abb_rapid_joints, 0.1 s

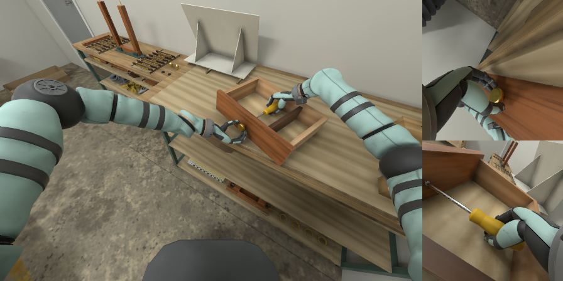R joints 63 54 -37 69 110 -76 8, 643 -256 39, -13 18 -97, 83 56 -1, 0, tips 13 35 102, 19 43 103, 4 41 103. L joints 100 37 -109 89 43 26 -84, 537 -108 61, 58 -81 -1, 70 50 52, 33, tips 11 -17 104, 20 -62 105, 5 -62 105. Torso joints 193. Base. Head 0 42. Camera 176 -2 463, 60 0 -80, 0 -100 0
T_ROB_R: MoveAbsJ [63.4,53.7,-36.9,68.7,109.8,-75.7,8.0], vmax, fine, tool0;
T_ROB_R: g_MoveTo 0.0;
T_ROB_R: Set_thumb [13.2,34.6,102.5];
T_ROB_R: Set_index [19.5,43.1,103.2];
T_ROB_R: Set_middle [3.8,41.3,102.8];
T_ROB_L: MoveAbsJ [100.2,36.7,-109.1,89.4,43.3,26.2,-84.0], vmax, fine, tool0;
T_ROB_L: g_MoveTo 32.6;
T_ROB_L: Set_thumb [10.5,-16.7,104.2];
T_ROB_L: Set_index [19.7,-62.0,105.2];
T_ROB_L: Set_middle [4.6,-61.9,105.2];
Set_torso [192.9];
Set_base [0.0,0.0,0.0];
Set_head [-0.1,42.0];

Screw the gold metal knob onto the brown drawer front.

T_ROB_R: MoveAbsJ [63.4,53.7,-37.0,69.1,109.6,-75.6,8.2], vmax, fine, tool0;
T_ROB_R: Set_thumb [17.7,47.9,97.1];
T_ROB_R: Set_index [17.1,33.5,99.1];
T_ROB_R: Set_middle [3.9,40.6,102.5];
T_ROB_L: MoveAbsJ [98.0,35.8,-109.4,86.0,41.8,36.3,-80.0], vmax, fine, tool0;
T_ROB_L: g_MoveTo 37.8;
T_ROB_L: Set_thumb [12.3,-14.0,104.2];
T_ROB_L: Set_index [19.7,-65.0,105.2];
T_ROB_L: Set_middle [5.3,-64.7,105.2];
Set_base [-0.1,0.0,0.0];
